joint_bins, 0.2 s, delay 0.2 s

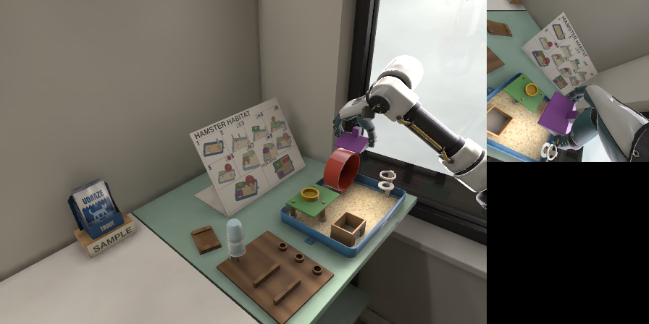R joints 29 53 105 37 -92 2, 493 -515 290, 0 -30 -95, 100 -2 0, 71, tips 16 3 124, 24 89 125, 6 89 125, -10 43 56, -22 42 51. Torso joints 366. Base. Camera 140 236 689, 63 -59 -50, -71 -70 -7

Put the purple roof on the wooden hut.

114 131 136 128 135 137 149 128 128 128 128 128 128 128 128 128 128 128 128 128 128 128 128 128 128 128
